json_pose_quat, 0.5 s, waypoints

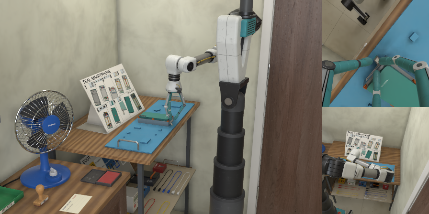R 375 -182 55, 2 0 -100, 96 27 2, 18, tips 0 -13 199, 12 7 200, -15 12 201. Base. Camera -507 1681 809, 43 -84 -32, -89 -46 1
{"arm": {"position": [0.375, -0.182, 0.055], "rotation": [0.007, 0.605, 0.796, 0.008], "gripper": 0.018, "thumb": [0.000, -0.013, 0.199], "index": [0.012, 0.007, 0.200], "middle": [-0.015, 0.012, 0.201]}, "base": [0.000, 0.000, 0.000]}

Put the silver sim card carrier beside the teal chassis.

{"arm": {"position": [0.372, -0.182, 0.050], "rotation": [0.025, 0.616, 0.787, 0.025], "gripper": 0.019, "thumb": [0.000, -0.016, 0.199], "index": [0.014, 0.008, 0.200], "middle": [-0.014, 0.008, 0.199]}}
